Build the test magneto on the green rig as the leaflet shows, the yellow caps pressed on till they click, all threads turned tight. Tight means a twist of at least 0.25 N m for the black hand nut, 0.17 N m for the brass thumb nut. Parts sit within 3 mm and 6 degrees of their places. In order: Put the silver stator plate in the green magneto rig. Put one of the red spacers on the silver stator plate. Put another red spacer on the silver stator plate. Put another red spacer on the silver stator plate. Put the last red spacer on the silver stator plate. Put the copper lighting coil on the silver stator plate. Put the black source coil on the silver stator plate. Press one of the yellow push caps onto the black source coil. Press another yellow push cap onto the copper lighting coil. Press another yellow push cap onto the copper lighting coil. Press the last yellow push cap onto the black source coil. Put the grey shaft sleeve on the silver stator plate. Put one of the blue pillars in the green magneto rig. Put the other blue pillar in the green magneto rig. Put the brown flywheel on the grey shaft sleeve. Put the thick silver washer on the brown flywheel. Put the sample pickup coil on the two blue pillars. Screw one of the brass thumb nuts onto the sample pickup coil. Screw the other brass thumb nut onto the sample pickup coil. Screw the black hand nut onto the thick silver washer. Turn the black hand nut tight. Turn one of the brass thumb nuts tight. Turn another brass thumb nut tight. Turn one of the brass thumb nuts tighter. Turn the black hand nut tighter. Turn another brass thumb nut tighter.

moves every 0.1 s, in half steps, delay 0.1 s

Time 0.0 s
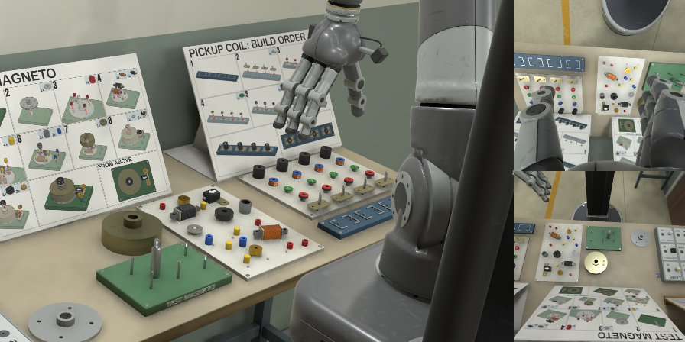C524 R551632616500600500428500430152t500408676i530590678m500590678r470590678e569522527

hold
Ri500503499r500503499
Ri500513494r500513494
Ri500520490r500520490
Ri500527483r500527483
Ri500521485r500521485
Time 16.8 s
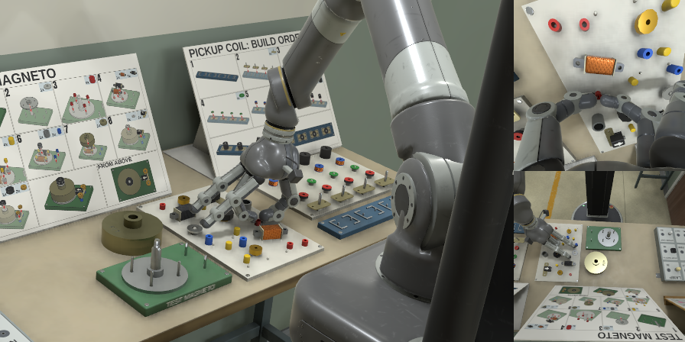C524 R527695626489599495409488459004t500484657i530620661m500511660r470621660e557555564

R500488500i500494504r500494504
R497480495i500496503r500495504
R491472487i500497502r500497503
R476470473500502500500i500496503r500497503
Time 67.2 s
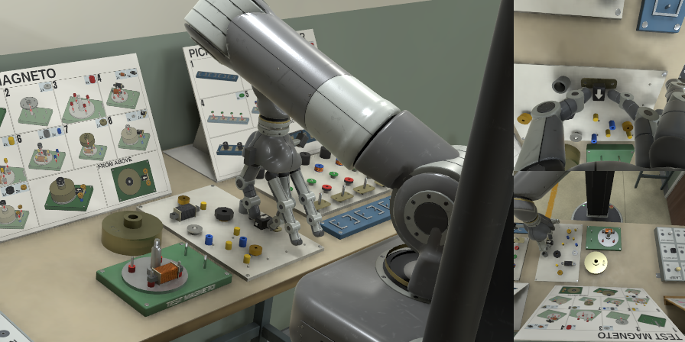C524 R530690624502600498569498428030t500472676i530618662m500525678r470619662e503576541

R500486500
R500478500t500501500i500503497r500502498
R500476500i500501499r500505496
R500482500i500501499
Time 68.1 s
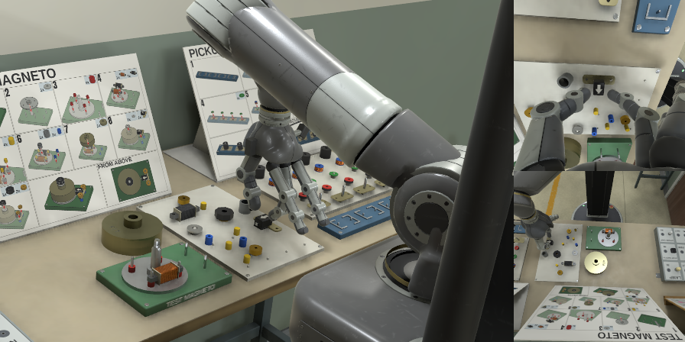C524 R530685624502600498569497428029t500472676i530624657m500525678r470625657e504573540

R482476508498506500500
R459480517498514500500t500504500m500496500
R438490528499522498500t500505499i500498502m500492498r500498502
R417496537497526497500t500502500i500501500m500499500r500500501
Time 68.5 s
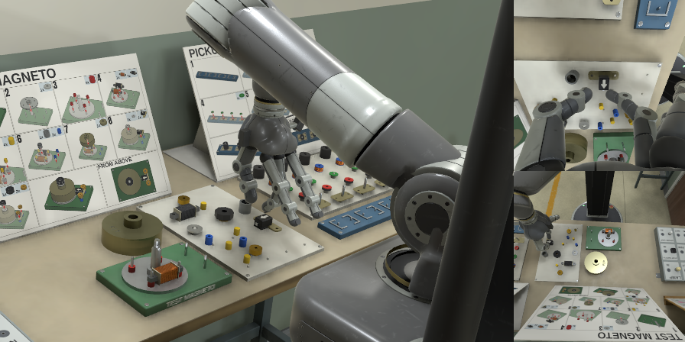C524 R523681627502600497563497423021t500476676i530624657m500521678r470625657e502576540

R408500541497530497500t500504499i500499501m500494498r500498502
R414502539498528500500t500500501i500500499m500503501r500500499
R431504530498522500500i500501499
R456514520500514502500i500505496r500503497
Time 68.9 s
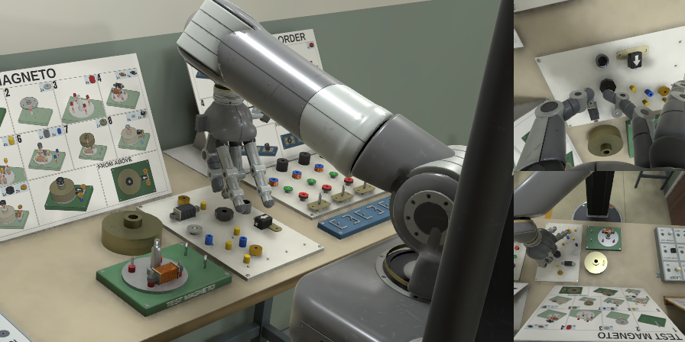C524 R504681635504600494545493411016t500479675i530621660m500518677r470622660e501587545

R479522511500508502500i500505496r500503497
R491516504i500502498r500503497
Rr500503497
Rr500503497
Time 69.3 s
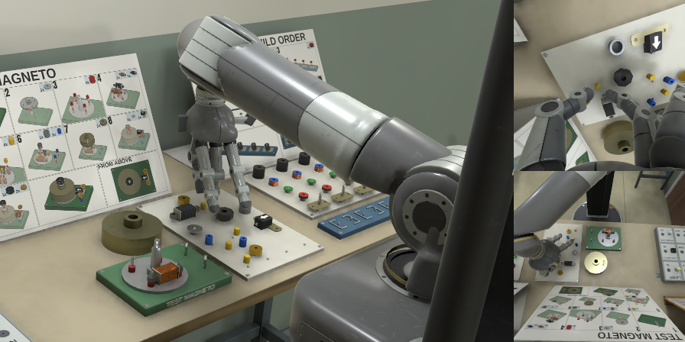C524 R500685637503600493540492409019t500478676i530624658m500520678r470619662e502590547

Ri500502498r500503497
R502502500r500503497
R500514500502500500500r500506494
R500528500
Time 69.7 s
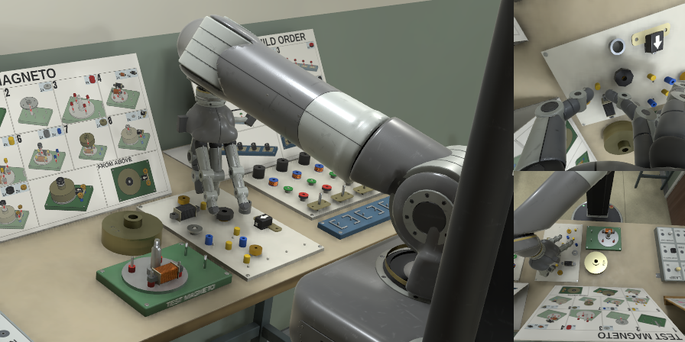C524 R500685637503600493541493409019t500478676i530623659m500520678r470617663e502591546

R500530500
R502524500
R502512500
R500504500
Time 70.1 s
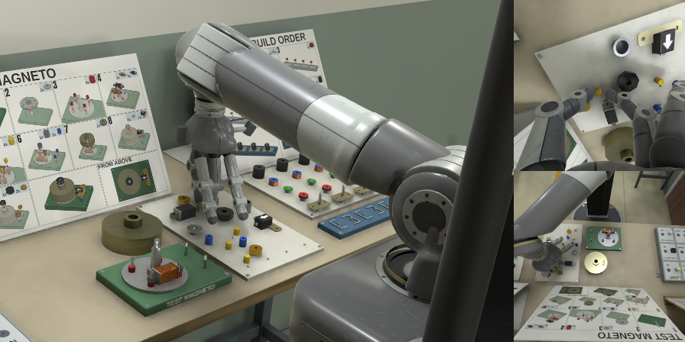C524 R500691637503600494541493409018t500478676i530623659m500520678r470619662e501593547

Rt500499500
hold
hold
R500500500
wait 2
Rt500504500i500502498m500496500
hold
Rt500505500m500496500
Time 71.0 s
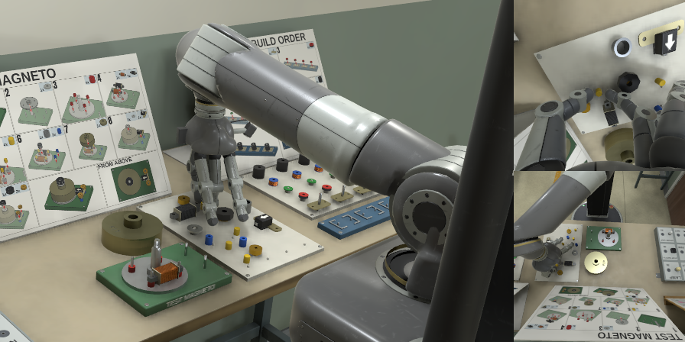C524 R500691638503600494541493409016t500480676i530622659m500518678r470619662e501593547

Rt500505500m500496500
Rt500505500m500496500
Rt500499500m500499500
Rt500501499i500501499m500497498r500504496
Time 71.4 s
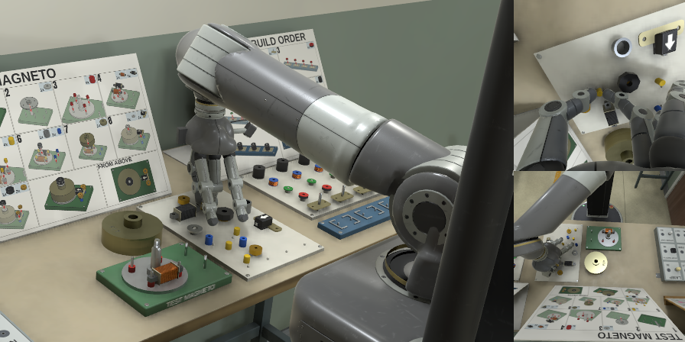C524 R500691638503600494541493409008t500484676i530622660m500516678r470619662e501593547

Ri500499500r500503497
Rt500503499i500499501m500496499r500502498
Rm500497500
R500496500i500502498r500503497
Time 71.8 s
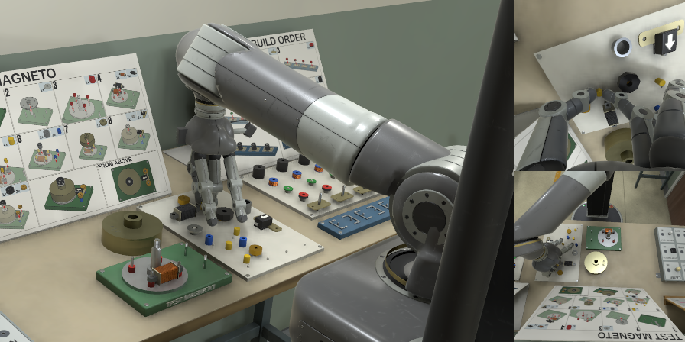C524 R500691637503600494541493409008t500483676i530618663m500515678r470616664e501593547

R500488500i500501499
R501480496500496500500
R502474490500492500500i500497502r500505496
R507476479500484500500
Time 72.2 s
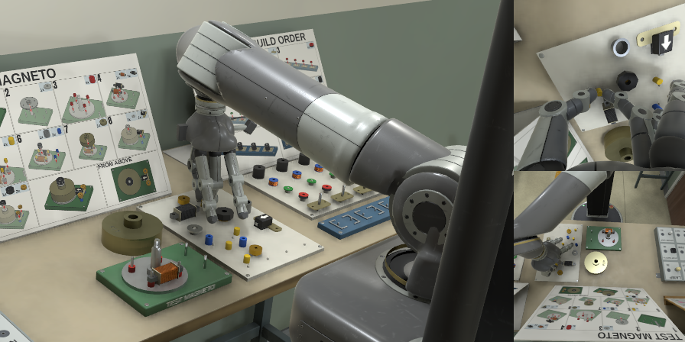C524 R500688637503600494542493410008t500484676i530620661m500515678r470614666e501590546

R511482464500472500500e483468467
R515490448500462500500i500498501
R517492440500456500500
R519496441499456498500
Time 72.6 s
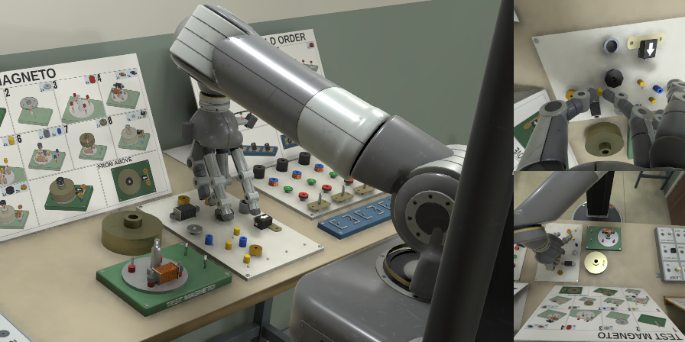C524 R503684628503600495562494422008t500484676i530615664m500515678r470617664e498581537

R517500448499462498500
R511508462499472498500
R507516479499484498500
R502518492500494500500
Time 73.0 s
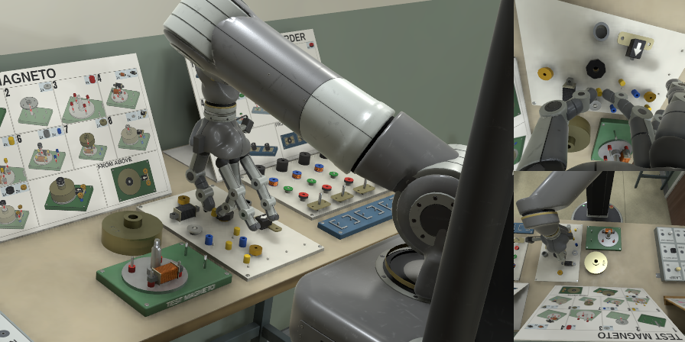C524 R506685618505600496580494440008t500484676i530615664m500515678r470617663e496575531

hold
R500502498
hold
hold
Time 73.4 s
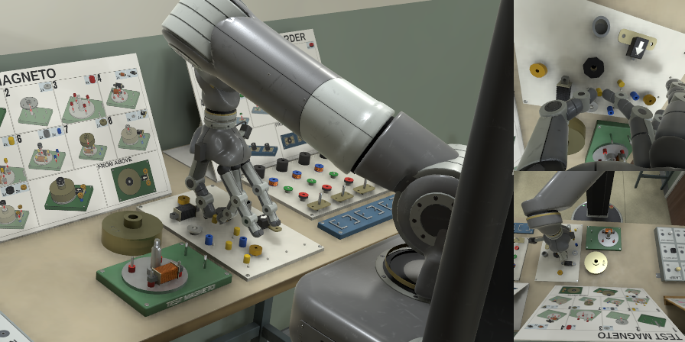C524 R506687617505600497581494442008t500484676i530615664m500515678r470617663e496575531

R500508502498500500500
R500518502
R500518502m500496498r500502498
R500512500
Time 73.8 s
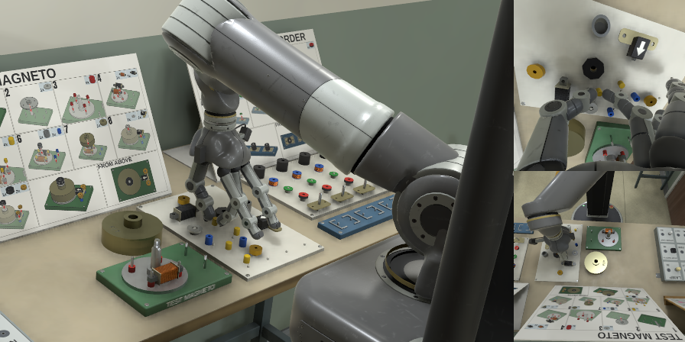C524 R506690618505600496581493442008t500484676i530615664m500515678r470617664e496577532

R500506498
hold
R500502500
hold
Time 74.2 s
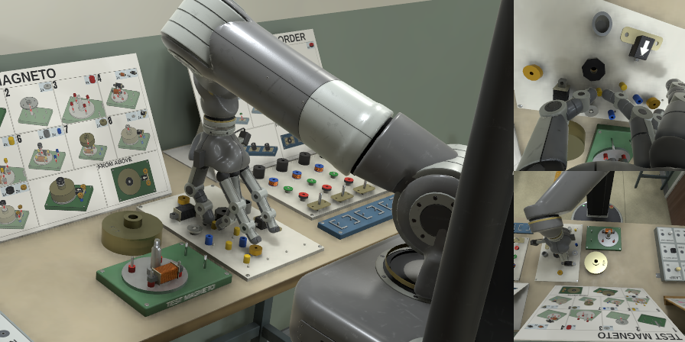C524 R506691618505600496581493442007t500484676i530615664m500515678r470615665e496578532

hold
hold
hold
hold
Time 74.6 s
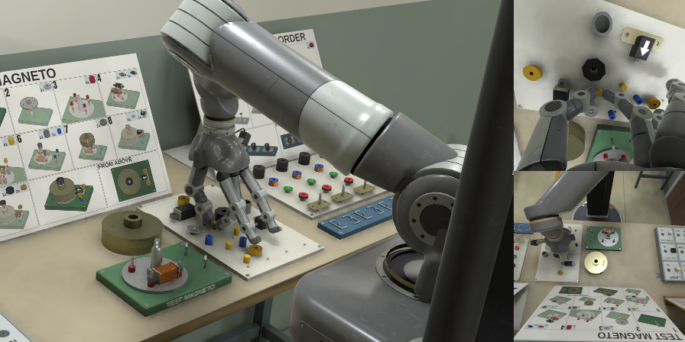C524 R506691618505600496581493442008t500484676i530615664m500515678r470615665e496578532

Rt500501500m500497499
Rm500499500r500502499
Rt500499500m500501500r500501500
Rt500498500m500502500
Rt500497500m500503500
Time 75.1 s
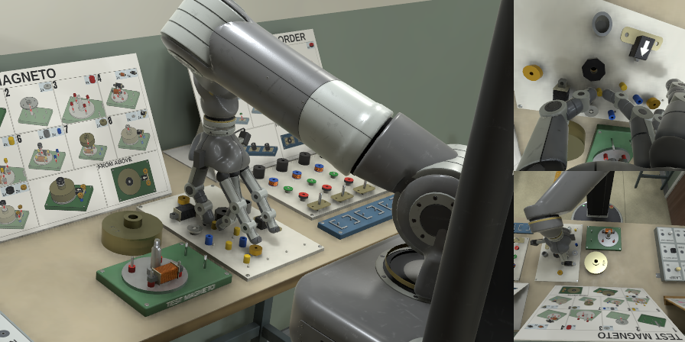C524 R506691618505600496581493442009t500483676i530615664m500516678r470616665e496578532

Rt500496500m500503500
Rm500502500
Rt500497500
R500500500
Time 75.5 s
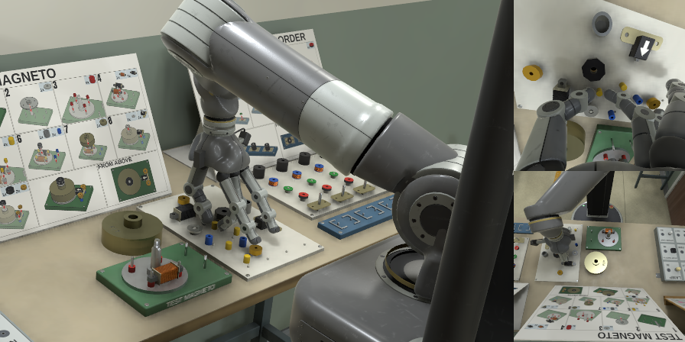C524 R506691618505600496581493442015t500480675i530615664m500519678r470614666e496578532

R500490500t500498500
R500476500
R500478500i500504497r500505496
R500490500i500507495r500507494
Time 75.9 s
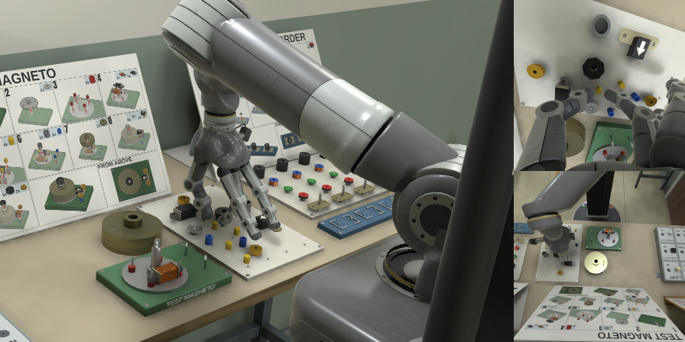C524 R506687618505600496581493442017t500479675i530616664m500519678r470615665e496576531

Ri500507495r500506495
Ri500505496r500505496
Rt500497500i500503498m500503500r500505496
R501490502t500492500i500502498m500508500r500505496
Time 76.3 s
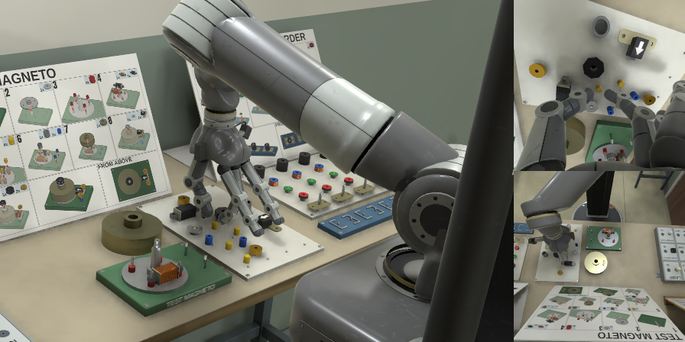C524 R506687618505600496581493442018t500478675i530623658m500519678r470621661e496576531

R506478510500496500500r500504496
R519474525500490500500
R531480543500486500500
R542486558500480500500
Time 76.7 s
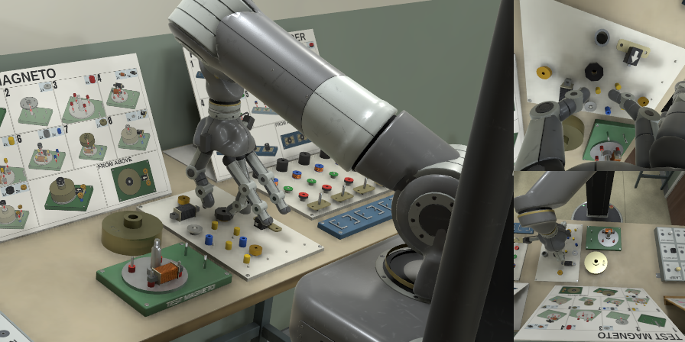C524 R510682623506600496585493447032t500471676i530624657m500527678r470624657e500574535

R545486567500476500500
R544490564500478500500
R538496555500482500500
R526508535500488500500
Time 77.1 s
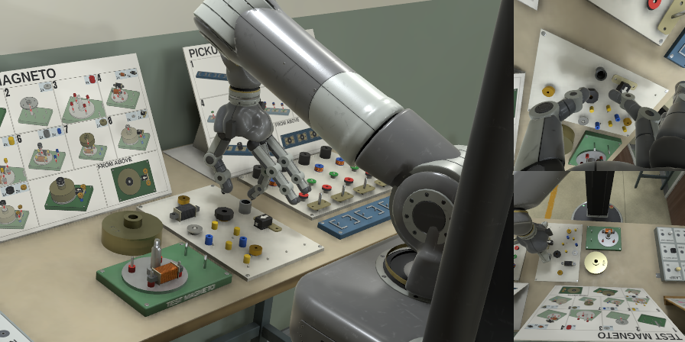C524 R519681637507600497592493462033t500471675i530624657m500527678r470625657e508575547

R514516518502494500500
R502516507
hold
hold
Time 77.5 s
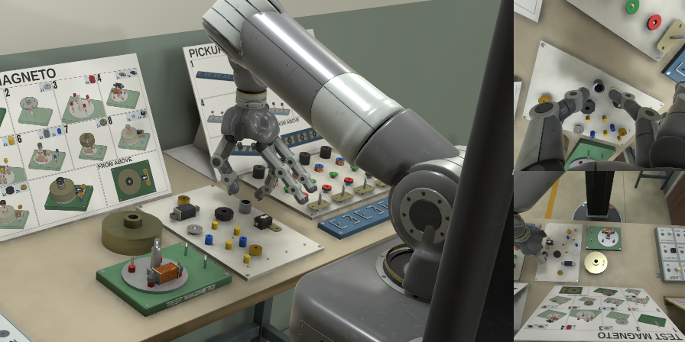C524 R521683639506600497593493464033t500471675i530624657m500527678r470625657e509577549

R502498499500500500500
R500500498
R500514500
R502528500
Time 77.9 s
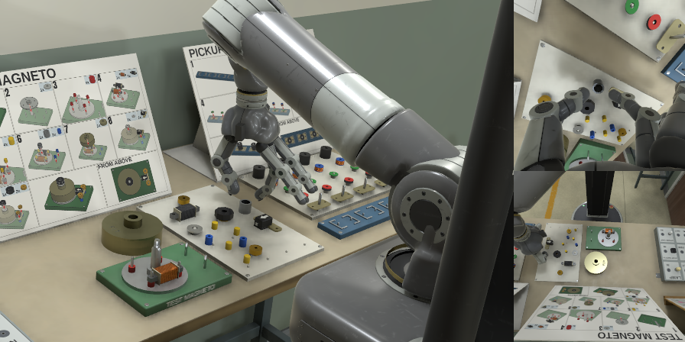C524 R521684639506600497593493464033t500471675i530624657m500527678r470625657e509578550

R502532499
R500528498
R500516500
hold
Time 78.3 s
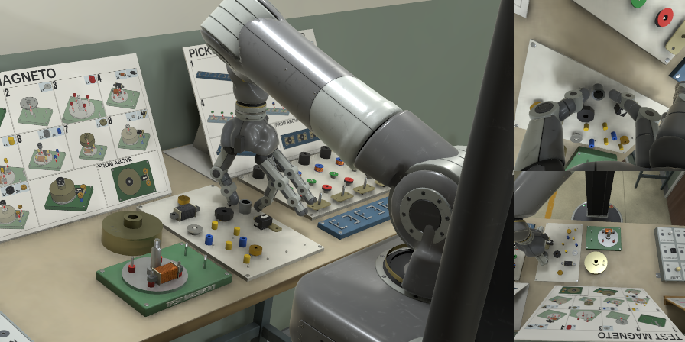C524 R521690639507600497593493464033t500471675i530624657m500527678r470625657e509581551

hold
R499498498
hold
hold
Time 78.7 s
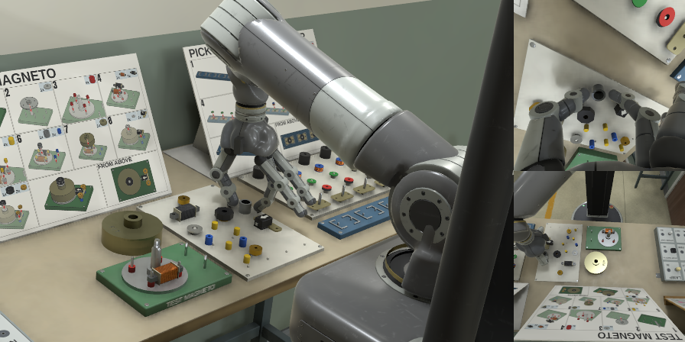C524 R521690639507600497593493464033t500471675i530624657m500527678r470625657e509581550

R500502500
hold
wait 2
Rt500504500m500495500
hold
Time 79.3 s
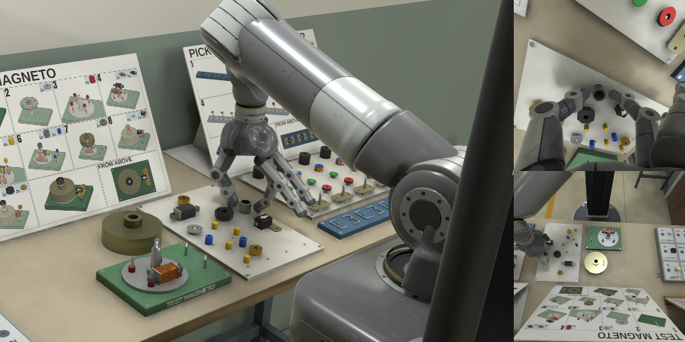C524 R521690639507600497593493464031t500471675i530624657m500526678r470625657e509581551

Rt500504500m500495500
Rt500504500m500495500
Rt500504500m500495500
Rt500499500m500499499
Rt500501500i500497503m500497499r500497503
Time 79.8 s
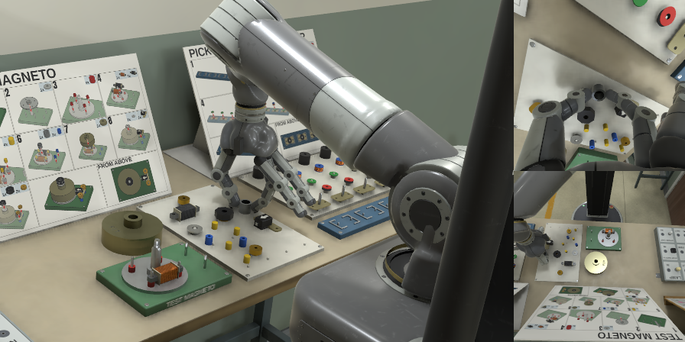C524 R521690639506600497593493464022t500475676i530624657m500521679r470625657e509581551

Ri500495505r500495505
Rt500503499i500494505r500493506
Ri500497503m500497499r500496503
R500496500r500499501
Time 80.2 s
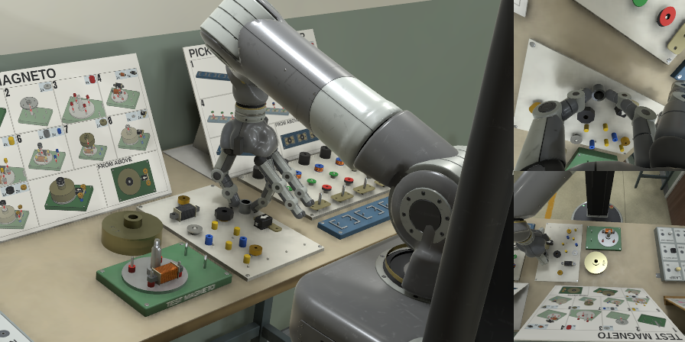C524 R521690639506600497593493464022t500475676i530619662m500521678r470619662e509581551

R500488500i500498501r500498502
R496480501i500499501r500497502
R487476501i500499501r500500499e494496492
R472480505i500498501
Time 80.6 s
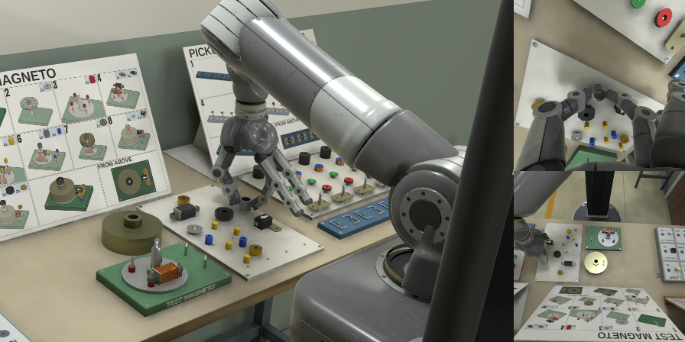C524 R520687639506600497593493464022t500475676i530619662m500521678r470615665e508580550

R456494510i500501499
R454504513i500501499
R463506509i500499501
R476502506
